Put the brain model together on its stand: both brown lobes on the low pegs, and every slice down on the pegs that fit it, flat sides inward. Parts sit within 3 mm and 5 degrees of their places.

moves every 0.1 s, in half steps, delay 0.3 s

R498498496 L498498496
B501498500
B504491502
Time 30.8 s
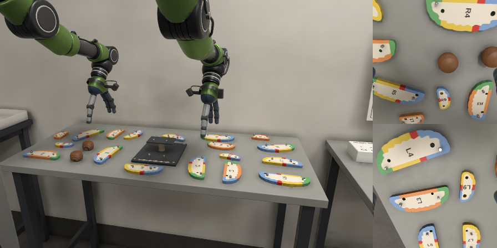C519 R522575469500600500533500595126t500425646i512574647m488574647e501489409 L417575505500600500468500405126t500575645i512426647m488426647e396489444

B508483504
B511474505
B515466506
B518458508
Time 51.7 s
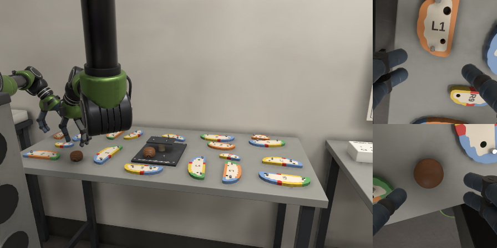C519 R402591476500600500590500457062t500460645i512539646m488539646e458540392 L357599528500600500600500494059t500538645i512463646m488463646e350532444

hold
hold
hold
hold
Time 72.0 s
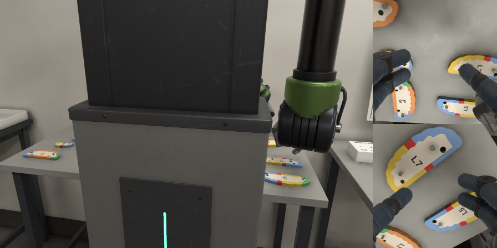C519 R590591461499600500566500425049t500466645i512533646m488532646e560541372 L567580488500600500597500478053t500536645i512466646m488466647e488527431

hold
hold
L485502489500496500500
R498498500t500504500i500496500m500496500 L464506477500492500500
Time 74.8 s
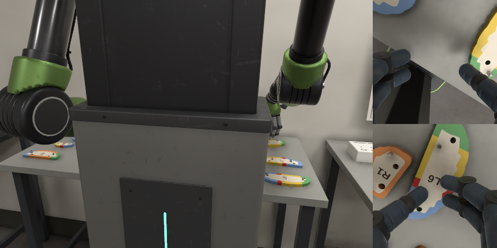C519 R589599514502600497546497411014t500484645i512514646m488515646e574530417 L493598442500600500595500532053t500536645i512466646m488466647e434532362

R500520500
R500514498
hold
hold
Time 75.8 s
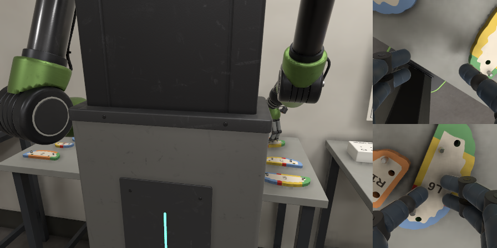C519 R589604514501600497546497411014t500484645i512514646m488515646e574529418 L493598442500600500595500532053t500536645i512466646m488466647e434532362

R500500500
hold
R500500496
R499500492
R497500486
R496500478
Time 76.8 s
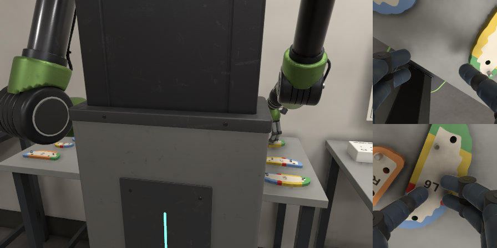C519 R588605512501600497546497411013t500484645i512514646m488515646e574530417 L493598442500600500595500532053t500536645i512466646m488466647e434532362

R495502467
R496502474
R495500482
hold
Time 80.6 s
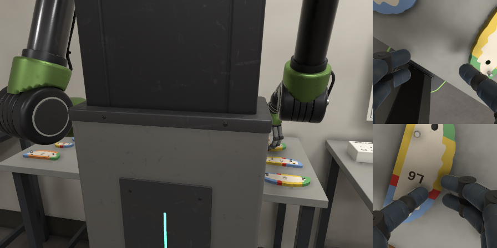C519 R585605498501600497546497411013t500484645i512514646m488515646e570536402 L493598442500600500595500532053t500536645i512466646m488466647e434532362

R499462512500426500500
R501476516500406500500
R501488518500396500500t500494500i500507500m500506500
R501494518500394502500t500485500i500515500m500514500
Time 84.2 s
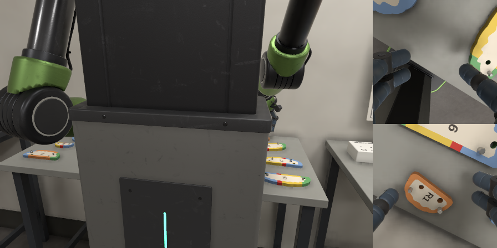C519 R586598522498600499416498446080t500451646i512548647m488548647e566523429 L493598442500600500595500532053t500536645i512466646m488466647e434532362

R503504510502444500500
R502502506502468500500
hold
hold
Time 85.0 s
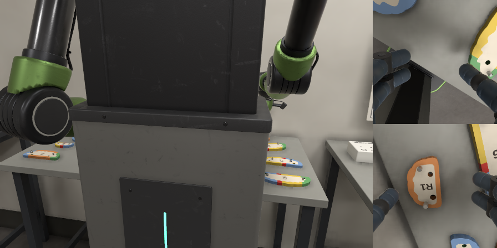C519 R586599526500600499469499405080t500451646i512548647m488548647e569525426 L493598442500600500595500532053t500536645i512466646m488466647e434532362

R502532496
R502530496
R500526498
R500520498
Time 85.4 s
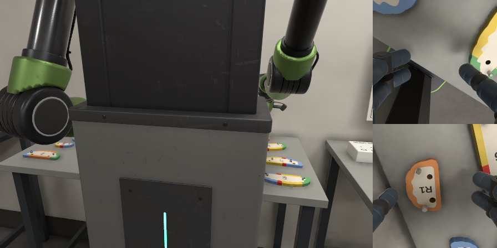C519 R587601526500600499469499405080t500451646i512548647m488548647e569525426 L493598442500600500595500532053t500536645i512466646m488466647e434532362

R500516498
R500514498t500503500i500496500m500496500
R500510498t500504500i500495500m500495500
R500506498m500495500
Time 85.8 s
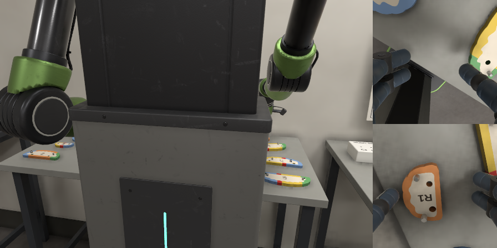C519 R587605526500600499469499405080t500451646i512548647m488548647e570524428 L493598442500600500595500532053t500536645i512466646m488466647e434532362

Rt500504500i500495500m500495500
Rt500504500i500495500m500495500
Rt500504500i500495500m500495500
Rt500504500i500495500m500495500
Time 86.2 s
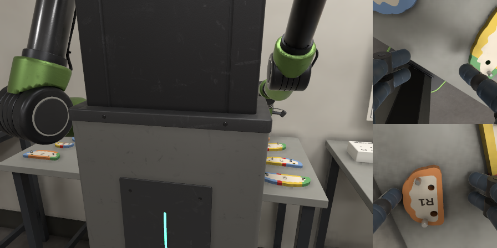C519 R587607526500600499469499405073t500454646i512544647m488544647e570523429 L493598442500600500595500532053t500536645i512466646m488466647e434532362

Rt500504500i500495500m500495500
Rt500505500i500495500m500495500
Rt500505500i500495500m500495500
Rt500505500i500495500m500495500
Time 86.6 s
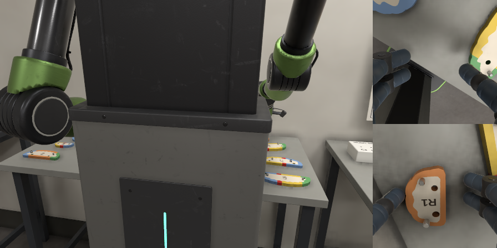C519 R587607526500600499469499405063t500458646i512538647m488538647e570523428 L493598442500600500595500532053t500536645i512466646m488466647e434532362

Rt500505500i500495500m500495500
Rt500505500i500495500m500495500
Rt500505500i500495500m500495500
Rt500505500i500494500m500495500
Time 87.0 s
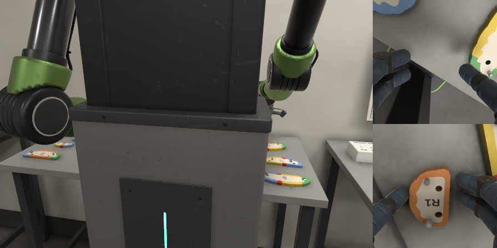C519 R587607526500600499469499405053t500462646i512532647m488532647e570523428 L493598442500600500595500532053t500536645i512466646m488466647e434532362

Rt500506500i500494500m500495500
R498494496t500501500i500499500m500495500
R499470488m500495500
R498446474t500506499i500495499m500497499
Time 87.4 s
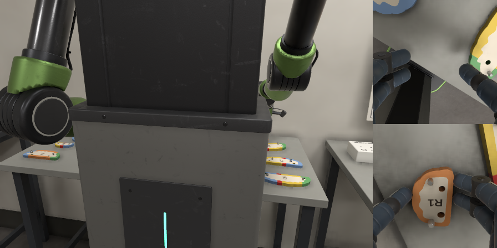C519 R587607526500600499469499405044t500466646i512527647m488527647e570523428 L493598442500600500595500532053t500536645i512466646m488466647e434532362

R496442448502500500500t500512497i500491498m500494498
R494456427t500516496i500488497m500491497
R495474435m500490497
Ri500487497m500489497
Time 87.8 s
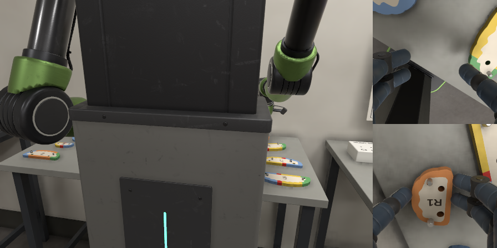C519 R587603524500600499469499405042t500466646i512527647m488525647e569525425 L493598443500600500595500532053t500536645i512466646m488466647e434532362

R499494484
R500500494500500500500
Rt500509498i500491497m500492497
R500498498
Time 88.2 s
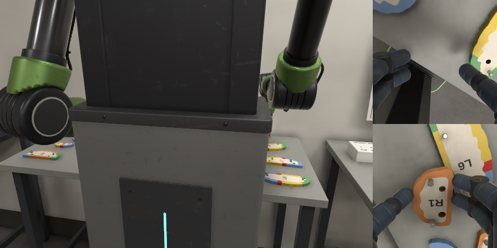C519 R586598515500600500469500405040t500468645i512526647m488525647e568532414 L493598442500600500595500532053t500536645i512466646m488466647e434532362

Rm500492498
Rt500512498i500490498m500491498 B500502500
Rt500514497i500489498m500490498 B500508500
Ri500488497m500490497 B500518500
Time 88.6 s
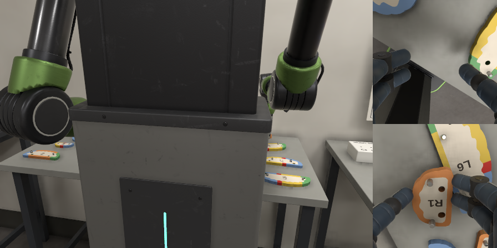C519 R586598515500600500469500405041t500467645i512526647m488525646e568532413 L493598442500600500595500532053t500536645i512466646m488466647e434532362

B500528500
B500537500
B500545500
B500552500
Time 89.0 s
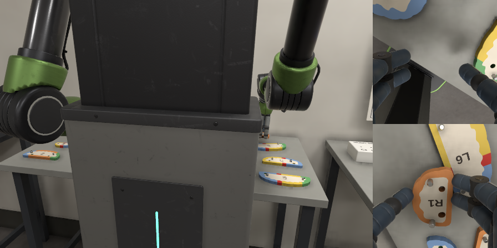C519 R582599515499600500469500405041t500468645i512526647m488525646e564532414 L489598443499600500595501532053t500536645i512466646m488466647e431532363

B500557500
B500562500
B500565500
B500568500
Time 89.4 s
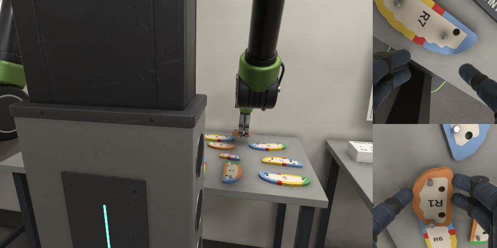C519 R561598520500600500469500405041t500468645i512526647m488524646e546532417 L469598447500600500595500533053t500536645i512466646m488466647e413532366

B500568500
B500568500
B500566500
B500563500
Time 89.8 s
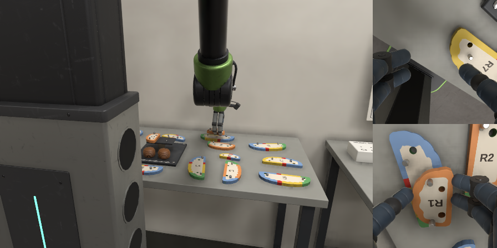C519 R534598525500600500469500405041t500468645i512526647m488524646e519532423 L441598453500600500595500532053t500536645i512466646m488466647e386532372

B500557500
B500551500
B500545500
B500537500
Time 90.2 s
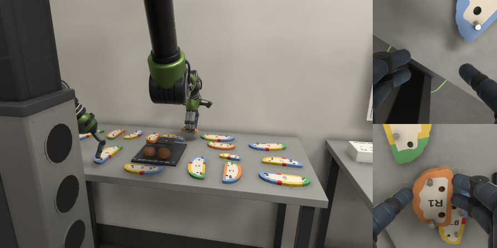C519 R506598531500600500469500405041t500468645i512526647m488524646e492532428 L414598458500600500595500532053t500536645i512466646m488466647e358532377

B500528500
B500519500
B500509500
hold
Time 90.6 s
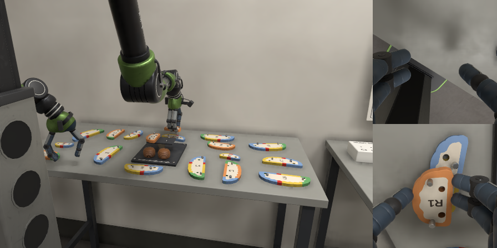C519 R489598534500600500469500405041t500468645i512526647m488524646e472532432 L396598462500600500595500532053t500536645i512466646m488466647e339532381

hold
R503490486500510500500 L509498517500504500500t500506500i500494500m500494500 B500500500
R498478474500524500500 L513498541500508500500t500507500i500493500m500493500
R496458448500548500500 L525498588500518500500
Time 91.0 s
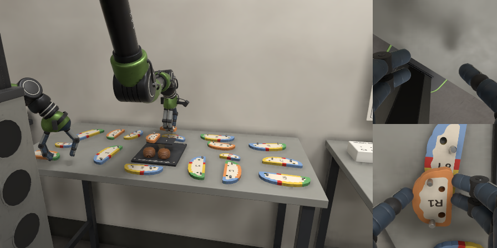C519 R486598535500600500469500405041t500468645i512526647m488524646e468532433 L393598463500600500595500532053t500536645i512466646m488466647e334532382

R496440423500570500500 L538498627500528500500
R499430406500586500500 L550498658500534500500
R502432398498594500500 L557496673500536500500i500499500m500499500
R504448396498598500500 L558494677500538500500
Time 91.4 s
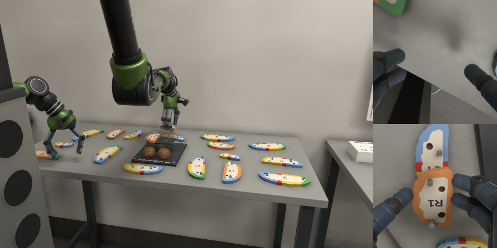C519 R486595530499600500455500411041t500468645i512526647m488524646e467534430 L396598471500600500596500527065t500542645i512460646m488460647e338535387

R502466396498598500500 L556494677502538500500
R502482394498598500500 L554494677502538500500
R500494394498598500500 L555494675502538500500
R500506394498598500500 L557494675502538500500
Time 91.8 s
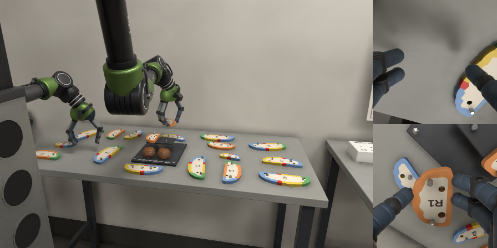C519 R486585514499600500417499444040t500468645i512526647m488524646e464537420 L405599498500600499600501507066t500542645i512459646m488459647e352541413

R500520400498594500500 L555494669502536500500
R500534422498572500500 L545498638500530500500
R500542448498546500500 L532500599500520500500
R500532472498524500500 L516502553500512500500
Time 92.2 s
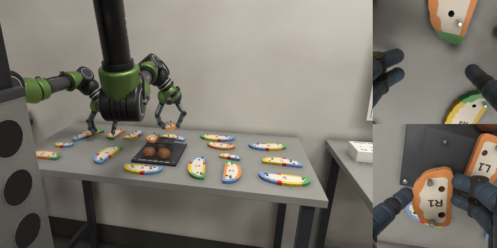C519 R486584498499600501400499494040t500468645i512526647m488524646e463539411 L414598526499600500599501486066t500542645i512459646m488459647e364536444

R499518486 L506500525
L502500506502502500500
R498502496498500500500 L500498500
hold
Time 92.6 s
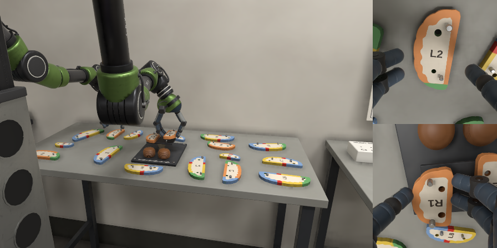C519 R486590490499600501402499520040t500468645i512526647m488524646e463540407 L419599542499600499597501475066t500542645i512459646m488459647e372523467

hold
R498498498500496500500
R492498495502490502500
R490498493504486502500
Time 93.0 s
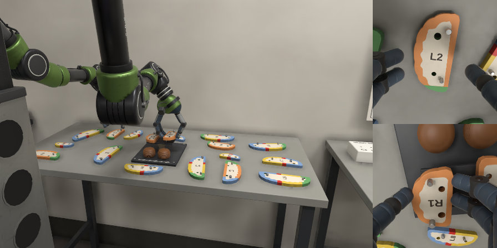C519 R486591490499600500402499521040t500468645i512526647m488524646e463540407 L419599543499600500597501474066t500542645i512459646m488459647e373522468

hold
R496502498
R498506500
R500510498
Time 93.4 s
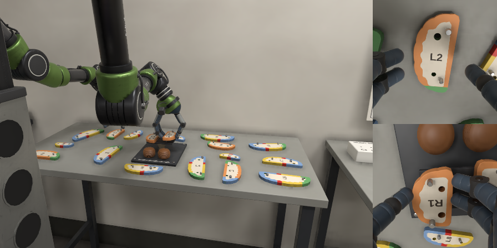C519 R485591489498600501401498516040t500468645i512526647m488524646e462540406 L419599543499600500597501474066t500542645i512459646m488459647e373522468

R500512498
R500512498
R498512498
R498512500
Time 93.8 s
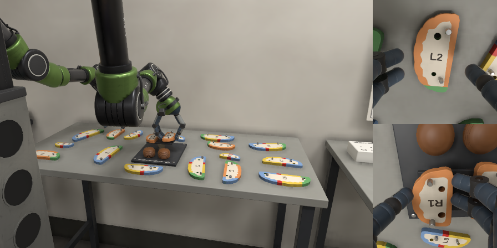C519 R485592489498600501401498514040t500468645i512526647m488524646e462540405 L419599543499600500597501474066t500542645i512459646m488459647e373522468

hold
R500504500
hold
hold
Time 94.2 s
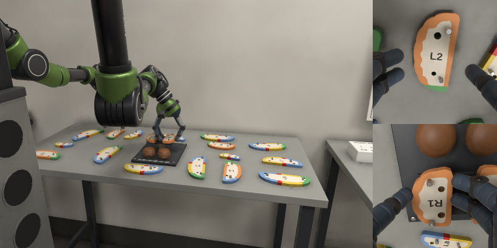C519 R485594489498600501401498514040t500468645i512526646m488524646e462540404 L419599543499600500597501474066t500542645i512459646m488459647e373522468

Rt500510498i500491498m500492498 L496514498
Rt500504499i500497499m500497499 L496530498
R498498500t500499500i500501500m500501500 L496540498
R498494500t500498500i500502500m500502500 L498542498t500496500i500504500m500504500
R500478498504500498500t500497500i500503500m500503500 L498532498t500495500i500505500m500505500
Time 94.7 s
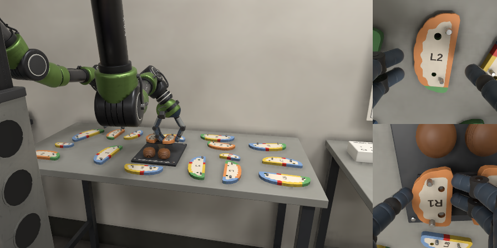C519 R485594489498600501401498514041t500467645i512526647m488524646e462540404 L419600543499600500597501474066t500542645i512459646m488459647e373522469

R502460498510506497500t500496500i500504500m500504500 L498522498t500495500i500505500m500505500
R508446497524528496500 L498512496t500495500i500505500m500505500
R516444499541552495500t500500501i500505500m500506500 Lt500495500i500505500m500505500
R526458500550574498500t500502500m500505500 Lt500495500i500505500m500505500
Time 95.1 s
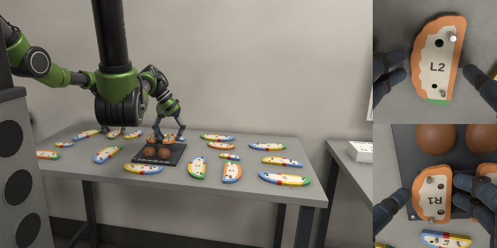C519 R485592489498600502401498514047t500464645i512528647m488527646e462540404 L419606543499600500597501474059t500539645i512462646m488462647e374521471

R530476502552584502500t500499500i500507500m500508500 Lt500495500i500505500m500505500
R534492505549592510500t500494500i500509500m500509500 Lt500499500i500501500m500501500
R536498507545594518500t500494500 L500494498t500494499i500504499m500504499
R536500507542594523500 L500480496t500489498i500507499m500508499
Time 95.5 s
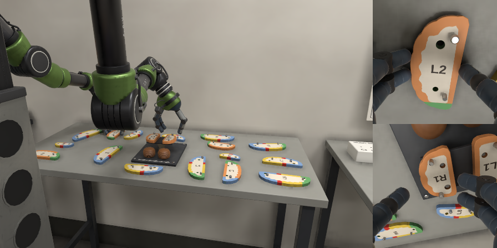C519 R488585490504597523409494541053t500463646i512533647m488533646e462541399 L419607543499600500597501474051t500535646i512467646m488467647e374520471

R537500509540594527500 L507464490t500486497i500510498m500510498
R538500507540594531500 L537454463500498500500m500510498
R538498507537594537500 L572452429t500486497i500511498m500512498
R538500507531594541500 L600448403500496500500t500487497
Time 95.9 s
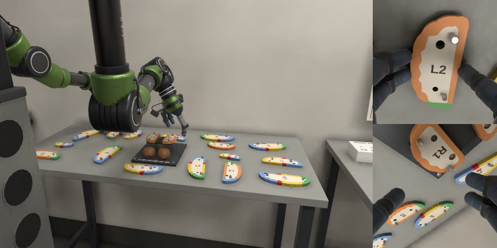C519 R494584492512589543441472576066t500458646i512541647m488540646e462541397 L419606543499600500597501474049t500533645i512467646m488467647e374520471

R539502509524592546500 L611442390
R539506511520592548500 L613432390500496500500
R539510511520592550500 L611426390
R539512513518592550500 L613430390
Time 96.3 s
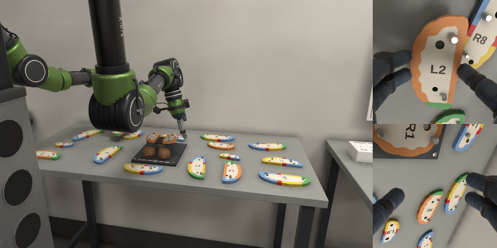C519 R500584494520583552493449586067t500457645i512541647m488541646e462541397 L430598532499600500597501476048t500533645i512467646m488467647e375526462

R539512511514592551500 L613440386500496498500
R539512511510592551500 L617464383
R539512511504592552500 L615486385
R537512511498592552500 L591510409498498500500
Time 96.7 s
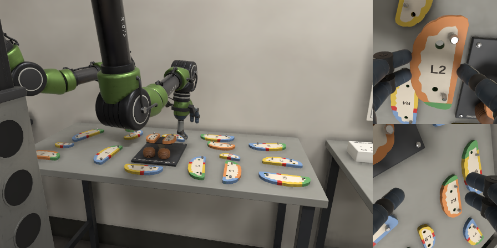C519 R506586496523584549548446569067t500457645i512541647m488541646e465540402 L448587515498600501597502477048t500533645i512467646m488467647e379530451

R537510513492592552500 L561524437
R537510513488594549500 L531522466
R537510513484594545500
R535510513483596541500
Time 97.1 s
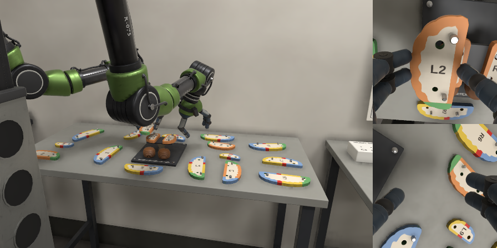C519 R513588498522589539588465532067t500457645i512541647m488541646e470539407 L465586498498600500598502479048t500533645i512467646m488467647e384531444

R535510513479596538500
R537510513479598534500
R537510513480600531500
R537512513482602525500
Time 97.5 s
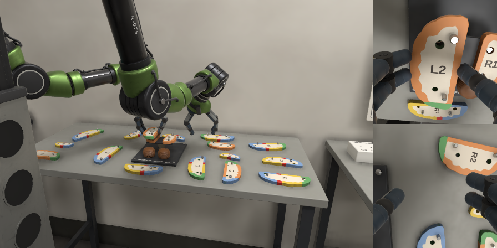C519 R519591500514597522598489483067t500457645i512541647m488541646e476537414 L468588496498600500598502479048t500533645i512467646m488467647e385531443

R535512511486604519500 L498498500
R535512513491604513500
R535512511493606508500
R537512511496606504500
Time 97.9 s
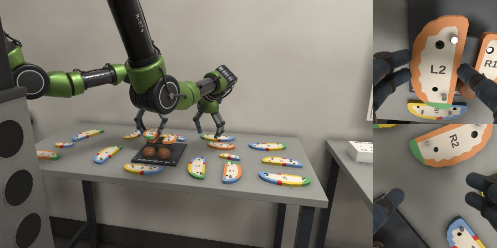C519 R525593502505600505575500434067t500457645i512541647m488541646e481535419 L468588496498600500598501479048t500533645i512467646m488467647e385531443

R537512511498606502500
R537514511500606500500
R535514511502602498500
R527514510502584498500
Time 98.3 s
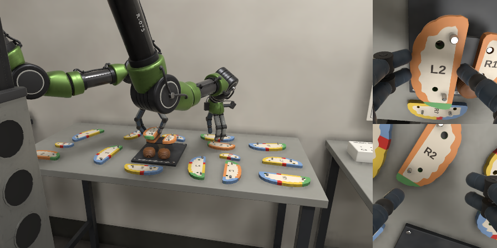C519 R531595503500600498526498404067t500457645i512541647m488541646e482535420 L468588496498600500598501479048t500533645i512467646m488467647e385531443

R519512508502562498500
R510508505500536498500
R504502500
R500500498500506498500
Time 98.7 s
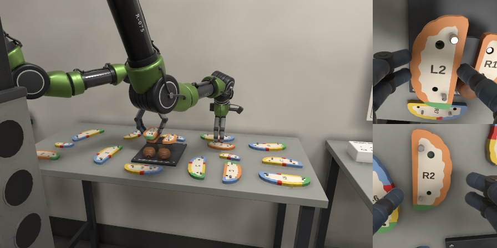C519 R537598505499600499474498403067t500457645i512541647m488541646e481535420 L468588496498600500598501479048t500533645i512467646m488467647e385531443

R498498498
hold
hold
hold
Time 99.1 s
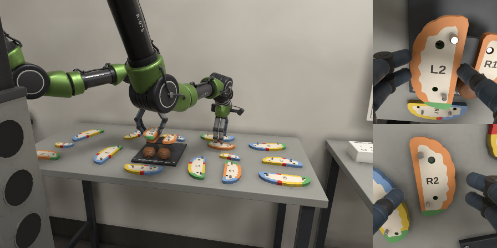C519 R538599506499600499463499407067t500457645i512541647m488541646e481535420 L468588496498600500598501479048t500533645i512467646m488467647e385531443

hold
R496498498
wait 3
L496500500
L496502500500502502500
L496506500
L498508500
L498510498500500500500
